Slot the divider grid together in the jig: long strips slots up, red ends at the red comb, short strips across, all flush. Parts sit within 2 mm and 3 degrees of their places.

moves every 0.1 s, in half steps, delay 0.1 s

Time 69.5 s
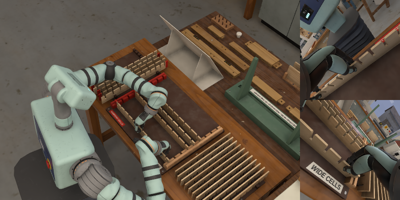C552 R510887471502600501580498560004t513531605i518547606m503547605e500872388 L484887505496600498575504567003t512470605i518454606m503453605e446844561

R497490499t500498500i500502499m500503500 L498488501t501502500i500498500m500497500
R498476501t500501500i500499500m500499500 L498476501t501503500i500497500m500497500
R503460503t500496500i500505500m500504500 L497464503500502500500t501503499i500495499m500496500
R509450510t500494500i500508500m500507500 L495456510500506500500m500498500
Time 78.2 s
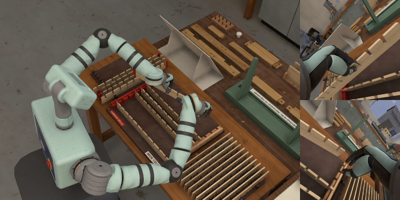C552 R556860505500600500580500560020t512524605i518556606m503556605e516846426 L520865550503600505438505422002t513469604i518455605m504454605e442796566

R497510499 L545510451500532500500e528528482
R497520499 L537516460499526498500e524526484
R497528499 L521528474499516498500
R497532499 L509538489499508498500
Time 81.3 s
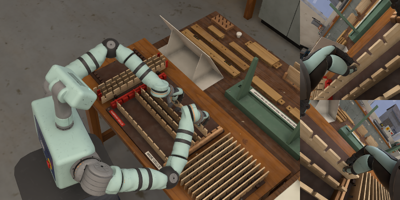C552 R555877505500600501580500560003t512530606i518545606m503546606e512854424 L530877539505600504421507439002t513469604i518455605m504454605e450807561

Rt501514495i499491497m500498498
Rm500497498
hold
Rt501512496i499490496
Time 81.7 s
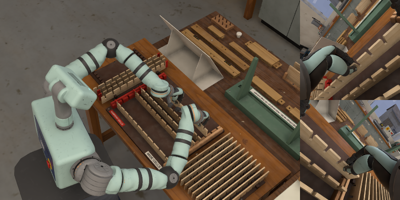C552 R555877505500600501580500560002t513532605i518545606m503546605e512854424 L530877539505600504421507439002t513469604i518455605m504454605e450807561

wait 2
R497498499499500498500 L498498501
L498500501499500498500
R497498499499500498500
R497498499 L496500499501500497500
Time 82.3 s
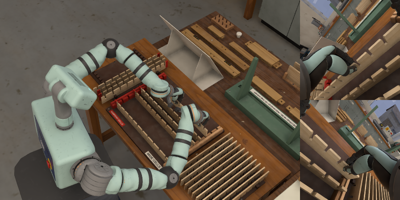C552 R556877506500600501580499560002t513531605i518545606m503546605e512854424 L530878540506600504421507439002t513469604i518455605m504454605e450807561

R497502499501500497500 L496504499
R497508499 L497508499
R497512499 L497510499
R497514499 L497514499
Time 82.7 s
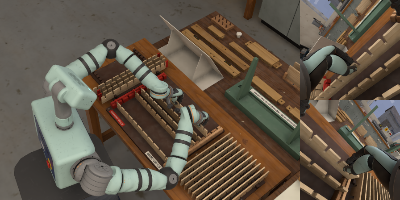C552 R556879506502600501580498560002t513531605i518545606m503546605e512855423 L530879540507600505421508439002t513469604i518455605m504454605e450808561

R497516499 L497518499
R497520499 L497520499
R497522499 L497520499
R497520499 L497518499
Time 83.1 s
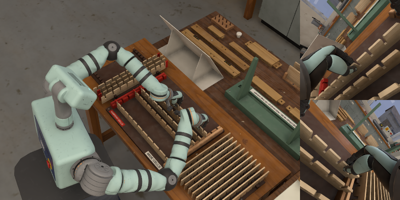C552 R555884506502600501580498560002t513531605i518545606m503546605e511857423 L530885540507600505421508439002t513469604i518455605m504454605e451811561

R497510499 L497510499
R497500499 L497500499499500498500
hold
L500498500
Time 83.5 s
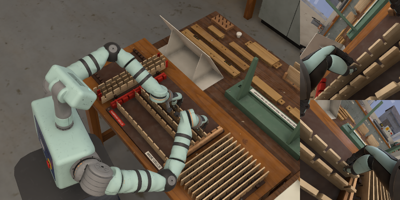C552 R555886506502600501580498560002t513531605i518545606m503546605e510858423 L530887540507600504421509439002t513469604i518455605m504454605e451813561

hold
Rt502509497i499493497m500498499 L497498499t501494498i499505498m500503498
Rt501503499i500498499m500499500 L497500499t500498499i500501499m500501499
R497500499t500499500i500501500m500501500 Lt500501500i500499500m500499500
Rt500499500i500501500m500501500 Lt500501500i500499500m500498500
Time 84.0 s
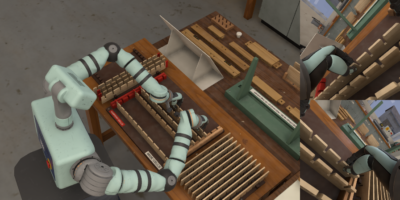C552 R555886506502600501580498560002t513531605i518545606m503546605e510858423 L530887540508600504421509439002t513469604i518455605m504454605e451813561

Rt500498500i500502500m500502500 Lt500502500i500498500m500498500
R499488498t500498500i500502500m500503500 L497488499t500502500i500497500m500497500
R497476499t500498500 L497478499t500502500
R494462496t500494500i500508500m500507500 L496464501500498500500t500501500i500496500m500497500
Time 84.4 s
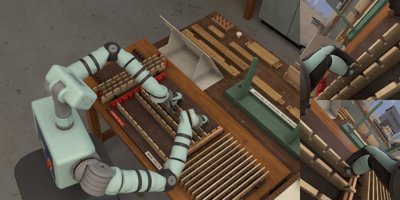C552 R556885506502600501580498560008t512529605i518548606m503549605e511858423 L530886540508600504421509439008t513472604i518452605m504451605e451813561

R489452491 L491456505500496500500
R472450480i500506499 L482462514500490500500
R455454466498500501500 L471470526498480501500
R438458453 L458482537498472501500
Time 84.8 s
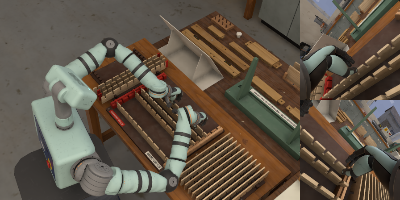C552 R553877504502600501580498560019t512524605i518555606m503555605e512857421 L528879541508600505424509436011t513472604i518449605m504449605e449807562

R427460444 L450490546499466503500
R421462440 L449494549499464503500
R421464440497498503500i499500500 L447498549498464501500
R419464440 L447498549498464501500
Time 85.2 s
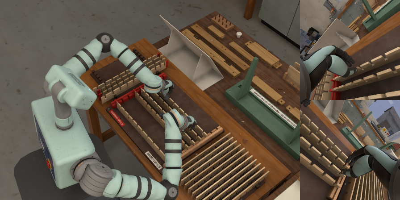C552 R536868491502600501580498560020t512523605i518556605m503556605e512859412 L517877552506600504444507417011t513472604i518448605m504449605e444804566

R422466443 L447496551499464503500
R433470450 L447496551499464503500
R449476460 L447498549498464501500
R468484475 L447496549498464501500e475506519
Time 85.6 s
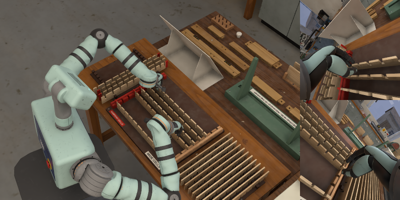C552 R521861479502600500580498560020t512523605i517556605m503556605e514856402 L506877563504600504468505405011t513472604i518448605m504449605e437802571

R484492489 L447496549499464503500
L447498549499464503500
R496496499499500503500 L447498549498464501500
R497496499 L449496549498464501500
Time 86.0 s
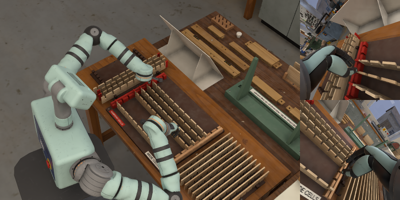C552 R518860477501600500580499560020t512523605i517556605m503556605e515853400 L494877575503600503495503400011t513472604i518448605m504449605e430801575

L449496549499464503500
L447496549499464503500
L447496549498464501500
L447496549498464501500
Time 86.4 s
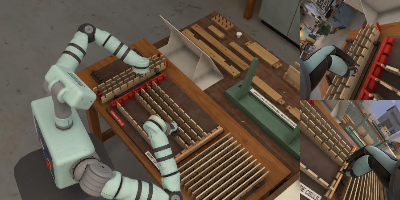C552 R518860477500600499580500560020t512523605i517556605m503556605e515852400 L483876586501600502523502403011t513472604i518448605m504449605e423801579

L447496549498464501500
L449496549499464503500
L450500546499466503500
L459508537498472501500
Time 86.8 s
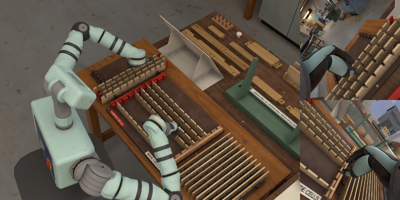C552 R518860477500600499580500560020t512523605i517556605m503556605e515852400 L473876596501600501546500411011t513472604i518448605m504449605e416801582

L470516525500480500500
L482520514500488500500
L491516505
L497508499
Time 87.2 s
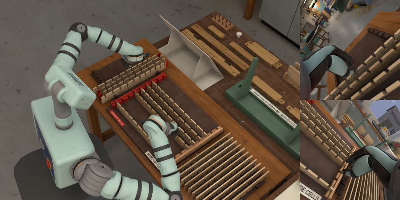C552 R518860477500600499580500560020t512523605i517556605m503556605e515852400 L466881602500600499560499420011t513472604i518448605m504449605e413803583

L499500498
hold
hold
L499510496501498502500
L499522496
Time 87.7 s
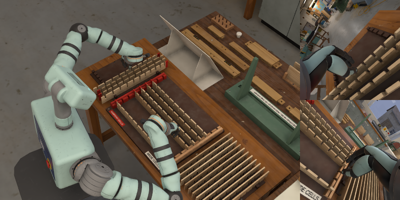C552 R518860477500600499580500560020t512523605i517556605m503556605e515852400 L466882602500600499560499420011t513472604i518448605m504449605e413804583

L499524496
L499522496t500499500i500502500m500502500
L497514499t500496500i500504500m500504500
L497506499502500499500i500505500
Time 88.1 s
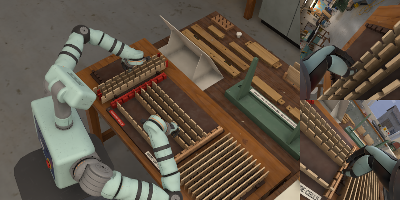C552 R518860477500600499580500560020t512523605i517556605m503556605e515852400 L466887602499600500560500420011t513472604i518449605m504449605e415807583

Li500505500m500504500
Lt500497500i500505500m500504500
Lt500502500i500502500m500504500
Lt500498499i500502499m499500500
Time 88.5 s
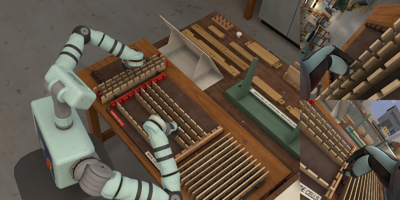C552 R518860477500600499580500560020t512523605i517556605m503556605e515852400 L466888602500600500560501420004t513470604i518454606m504453605e415808583

Lt500493498i499504498m500500499
L499494498t501488496i499506497m500501498
L499484498
L499470498m500503499
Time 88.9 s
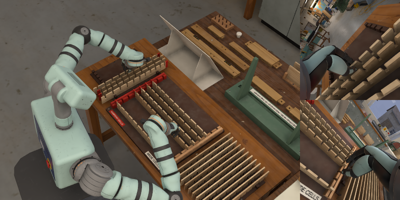C552 R518860477500600499580500560020t512523605i517556605m503556605e515852400 L466888602500600500560501420002t513469604i517454605m504453605e415808583

L497452497t501491497i500507498
L497436497
L499428498
L499430498
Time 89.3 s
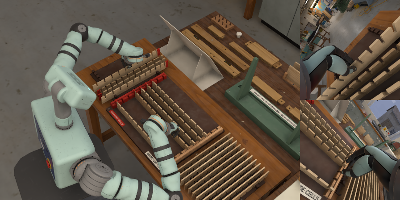C552 R518860477500600499580500560020t512523605i517556605m503556605e515852400 L466879602500600500560500420002t513468604i518454605m503453605e413802583

L499446496
L499464498
L499480498
hold
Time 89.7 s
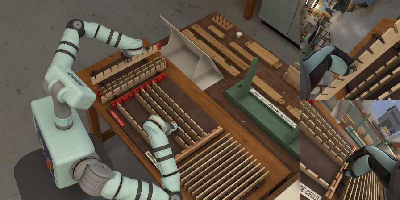C552 R518860477500600499580500560020t512523605i517556605m503556605e515852400 L466868602500600500560500420002t513468604i518455606m503453605e411797582

hold
hold
hold
hold
